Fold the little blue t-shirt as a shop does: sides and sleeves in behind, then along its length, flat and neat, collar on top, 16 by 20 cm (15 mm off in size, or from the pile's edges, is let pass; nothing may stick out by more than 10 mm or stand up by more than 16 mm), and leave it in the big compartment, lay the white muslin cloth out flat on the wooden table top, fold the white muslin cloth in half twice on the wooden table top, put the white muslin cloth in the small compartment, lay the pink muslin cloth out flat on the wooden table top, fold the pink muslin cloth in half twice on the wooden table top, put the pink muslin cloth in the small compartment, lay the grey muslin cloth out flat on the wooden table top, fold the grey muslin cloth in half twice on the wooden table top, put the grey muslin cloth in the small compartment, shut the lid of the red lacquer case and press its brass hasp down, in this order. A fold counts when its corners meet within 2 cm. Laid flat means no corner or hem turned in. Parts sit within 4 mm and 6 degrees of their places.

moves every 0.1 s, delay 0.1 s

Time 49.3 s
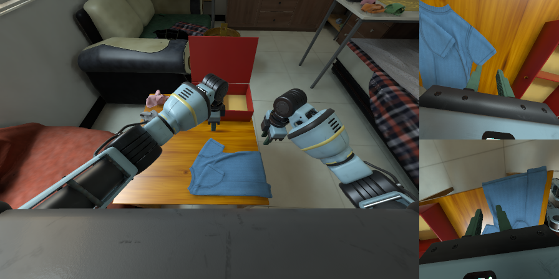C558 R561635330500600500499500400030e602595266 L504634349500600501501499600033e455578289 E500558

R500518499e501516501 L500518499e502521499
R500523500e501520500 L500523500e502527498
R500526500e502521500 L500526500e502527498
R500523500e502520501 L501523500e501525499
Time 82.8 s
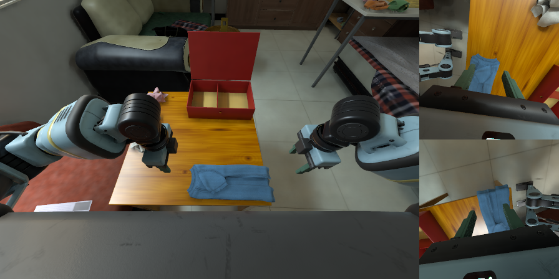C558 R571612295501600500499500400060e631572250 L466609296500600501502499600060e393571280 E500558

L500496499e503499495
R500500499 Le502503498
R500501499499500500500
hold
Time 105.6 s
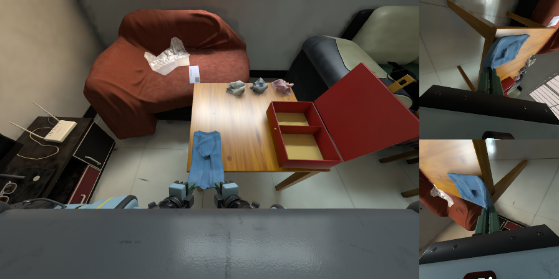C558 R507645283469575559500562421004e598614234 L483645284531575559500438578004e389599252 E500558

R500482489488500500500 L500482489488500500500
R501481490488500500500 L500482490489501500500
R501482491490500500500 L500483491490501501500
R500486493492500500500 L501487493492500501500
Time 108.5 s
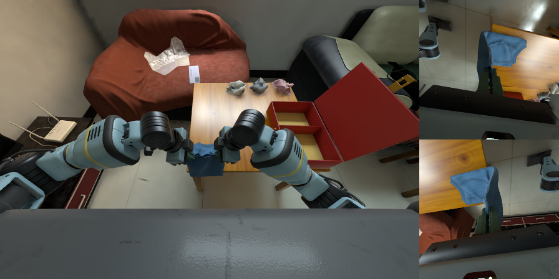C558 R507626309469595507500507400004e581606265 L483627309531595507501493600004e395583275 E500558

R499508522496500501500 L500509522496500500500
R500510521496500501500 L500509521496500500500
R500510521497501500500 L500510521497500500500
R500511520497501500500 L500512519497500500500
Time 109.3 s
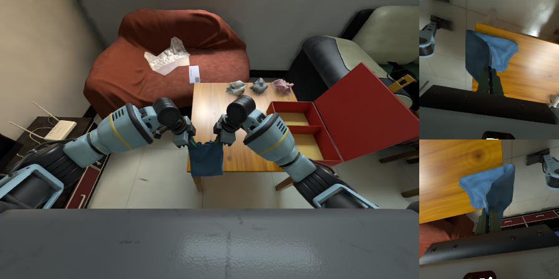C558 R507637327469595497500496400004e574601273 L483637327531595496500504600004e405584281 E500558

R500515515498500500500 L500516515498500500500
R500512511498500500500 L500513511498500501500
R500509507 L500509507
R500504503
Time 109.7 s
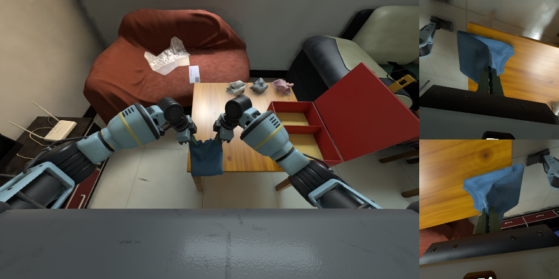C558 R507643332469595494500493400004e571599275 L483643331531595493501507600004e410585282 E500558

L500501501
hold
hold
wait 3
R500502502499500500500 L500502502
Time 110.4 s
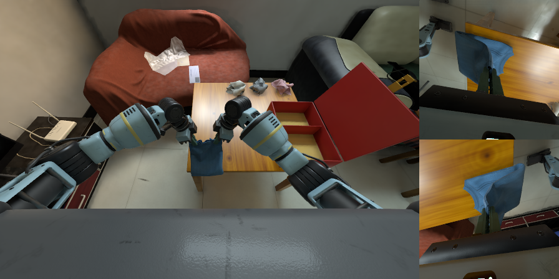C558 R507643332469595494500494400004e571599275 L483643332530595494500507600004e410585282 E500558

R501505504 L500505505499500500500
R501509507499501500500 L501508508
R501512508499501500500 L501511511499500500500
R501513509498500500500 L501513511499500500500
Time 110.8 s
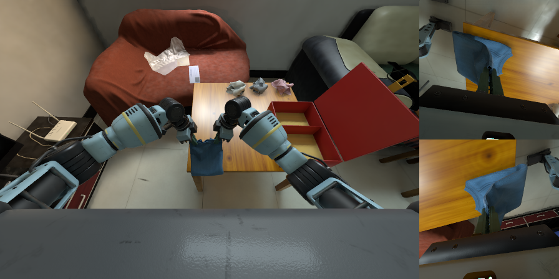C558 R507646334469595493499492400004e569598276 L483646334531595493500508600004e414585283 E500558

R502514510 L501514512498500500500
R502514510499500500500 L502514511
R502515509499500500500 L501514511499500500500
R502515509 L501515510
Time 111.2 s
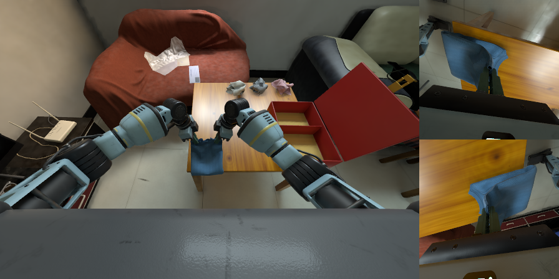C558 R508652338469595490500490401004e565596279 L484652339531595490501510599004e421586285 E500558

R501515509499500500500 L501516510499499500500
R501515509 L501516509
R501516508499501500500 L501516509499500500500
R501516506 L500516507
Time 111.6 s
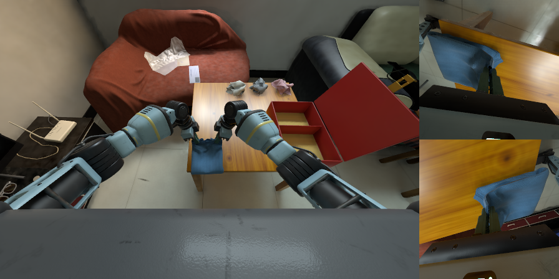C558 R509659342469594489500488401004e560593281 L484659343531594489500512599004e430586286 E500558

R500515505 L500515506
R500512504 L500511504
R500508503 L501507502
L500504501
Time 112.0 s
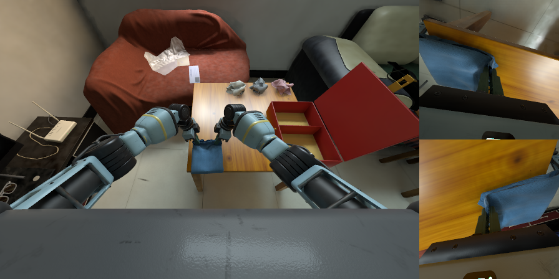C558 R509665344469594488500488401004e555590283 L484664346531594488500512599004e436586287 E500558

hold
hold
hold
R500501498500500500510 L500500498500500500508
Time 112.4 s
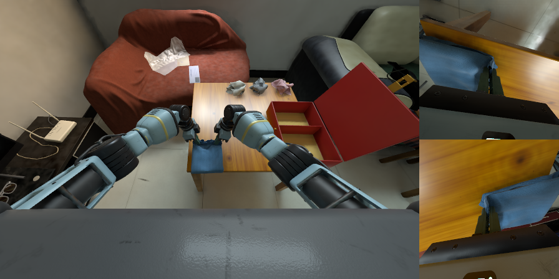C558 R509665344469594489500488401004e555590283 L484665346531594488500512599004e437586287 E500558

R500500496500500500526 L500500496500500500525
hold
R500498499500500500521 L500498499500500500528
R500497500 L500497500
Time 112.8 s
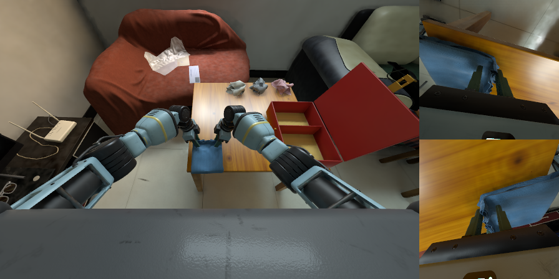C558 R509665343469594489500488401044e557592282 L484665345531594488500512599043e435587286 E500558

R500496500500500500521 L500496500500500500522
R500495500 L500494500
R500495500 L500494500
R500496500 L500496500
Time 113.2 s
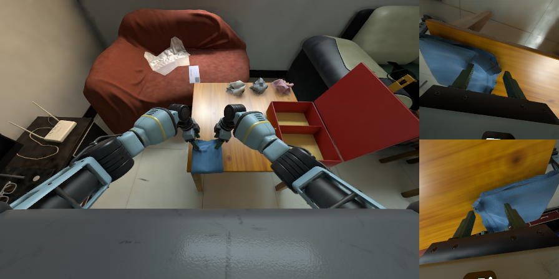C558 R509663343469595489500488401065e558592282 L484663345531594489500512599065e433586286 E500558

hold
hold
hold
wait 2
R504495498501500499500 L501497498501500501503
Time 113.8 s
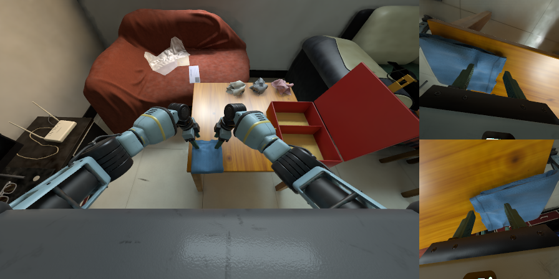C558 R509663343469594489500488401065e558592282 L484662345531594488500512599065e433586286 E500558

R509489497502500498500 L501494496502500502508e489497500
R515483495504499497500 L501490492502500503500e485497500
R519479492505499496500 L503487490503501504500
R523480487504502494500 L503491489503501505500
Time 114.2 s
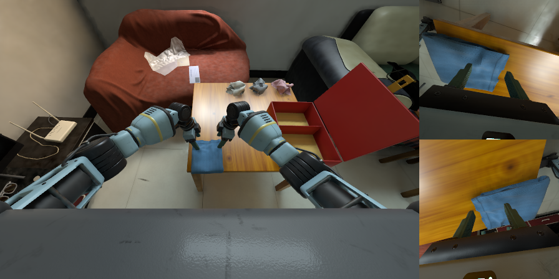C558 R515656341474596494500494400065e568597278 L485659342526596492500508600073e427586286 E500558

R524481486503504494496 L504495490503500505503
R525483484501506495500 L505498490502500504500
R526485482499507495493 L505499490501500503500
R527486480499507494500 L505500490501500503500
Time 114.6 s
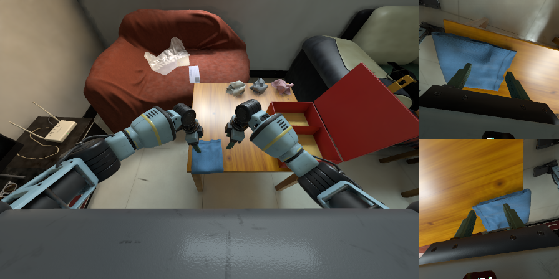C558 R526648334482598499490497400058e580600272 L487657338520598495500505600076e424586285 E500558

R527487478499508494500 L506500491501500503500
R527488476499508494500 L506499492502500504500
R526489475499507494495 L506499492502500504503
R526490474499507494500 L506499492501501504500
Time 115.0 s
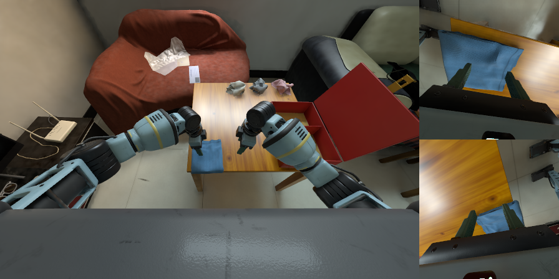C558 R537642323491600500478498402053e591602265 L490657334515599498500502600078e425587285 E500558

R526492474499508494497e528496487 L506500493501501503500
R526493474499508494500e534488491 L506500494502500503500
R525494474499508495500e535484492 L506500494502500504500
R523495473499510497500e533485488 L506500495501500503500
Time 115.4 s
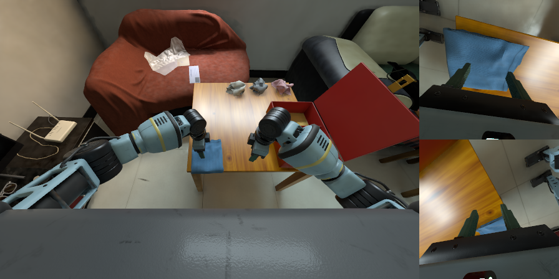C558 R549639312499600501467501406050e605598260 L492657331509600500500500600079e426587285 E500558

R523496473499512499500e528490482 L505501496500500503500
R522497472499513500500 L505504496500500503500
R522497472499513500500 L505505496500500503500
R522498472499513500500 L505506496499500503500
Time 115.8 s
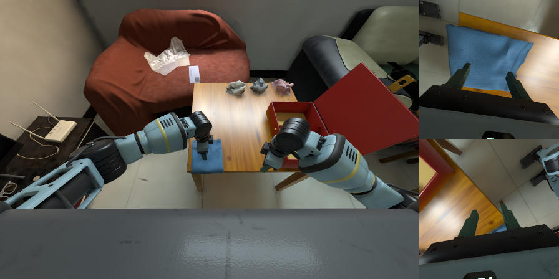C558 R559637300500600500449500414050e616594250 L494658329505600500500500600079e430587286 E500558

R521498471499513500500 L504507497500500502500
R519498471500513500500 L505508497500500502500
R517499473500512500500 L504508498500500502500
R514500478499509500500 L503506499500500502500
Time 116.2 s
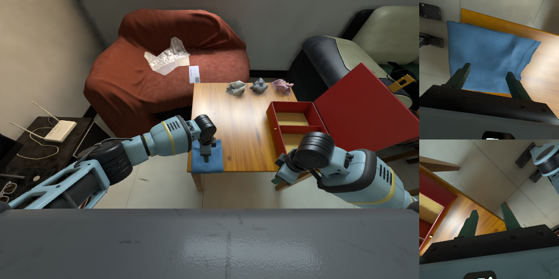C558 R567636287500600501433500426050e626590238 L496661328501600500500500600079e434588285 E500558

R509500485499506500500 L502504499
R504500493 L501502500500500501500
hold
hold
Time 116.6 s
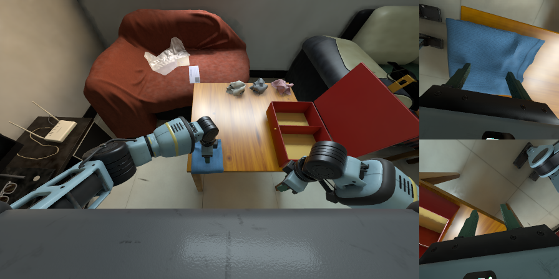C558 R570636283500600500429500429050e629588234 L497662328500600500500500600079e436588285 E500558

hold
L500501500
L500504500
L500507500
L500509500
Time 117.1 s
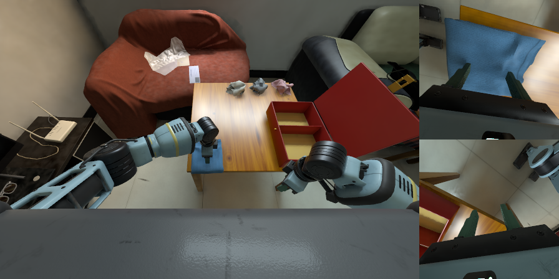C558 R570636283500600500429500429050e629588234 L497664328500600500500500600079e436589285 E500558

L500510500
L501509500
L500507500
L500505500
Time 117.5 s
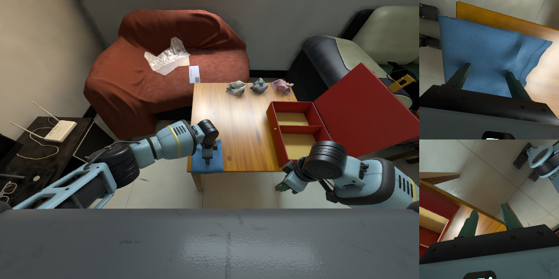C558 R570636283500600500429500429050e629588234 L497668328500600500500500600079e438590284 E500558

L500503500
hold
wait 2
L500501500
L500502500
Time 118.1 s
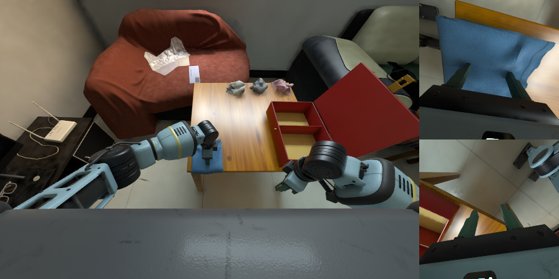C558 R570636283500600500429500429050e629588234 L497669328500600500500500600079e438590284 E500558

hold
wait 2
L500502500
hold
L500502500
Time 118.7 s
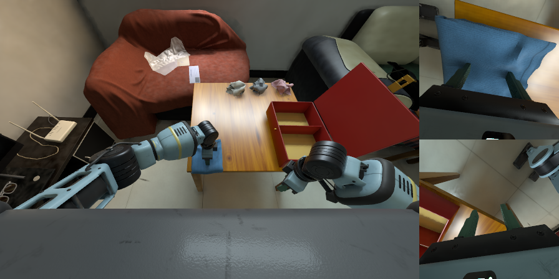C558 R570636283500600500429500429050e629588234 L497669328500600500500500600079e438591284 E500558

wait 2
L500502499
L500502497
L500502495
L500502494
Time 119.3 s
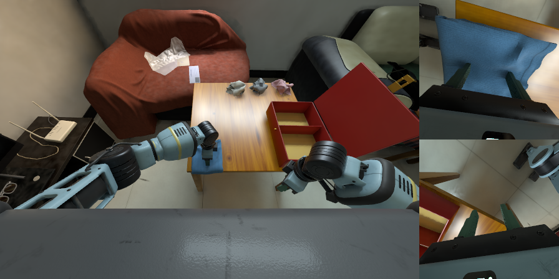C558 R570636283500600500429500429050e629588234 L497669327500600500500500600079e438591283 E500558

L500502493
L499502493
L499502494
L499502495
